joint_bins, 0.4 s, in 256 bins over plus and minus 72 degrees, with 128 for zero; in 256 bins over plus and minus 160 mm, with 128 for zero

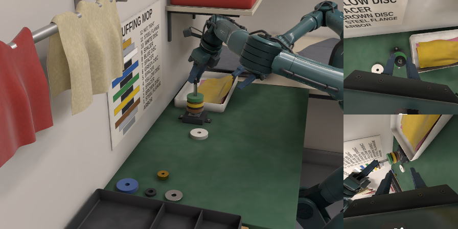R joints 104 69 -115 133 -135 21 -45, 448 -122 113, 59 66 -46, -31 -35 -89, 50. L joints 110 16 -102 81 92 -69 -134, 575 4 159, 40 -15 -90, -35 -94 0, 29. Torso joints 276. Base. Camera 229 1330 700, 28 -85 -44, -95 -30 -1

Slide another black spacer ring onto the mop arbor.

128 128 128 128 128 128 128 117 128 128 125 129 128 131 129 62 128 128 128 128
